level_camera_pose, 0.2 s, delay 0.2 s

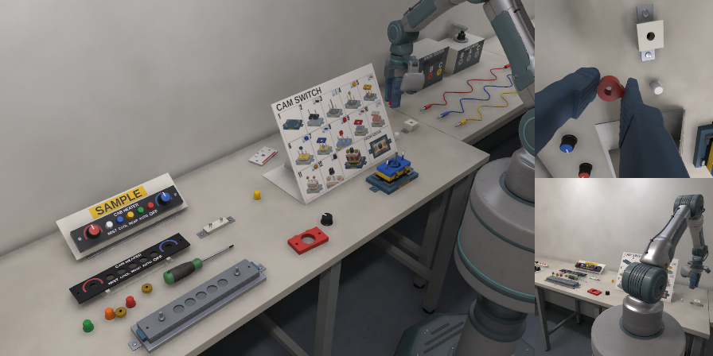R 435 860 1604, 2 100 -7, 25 -7 -97, 28. Base. Camera 956, 0 59 81, 100 0 0
R609715651502600493525493403028 B500500500

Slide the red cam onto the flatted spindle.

R608706622504600492543491410019
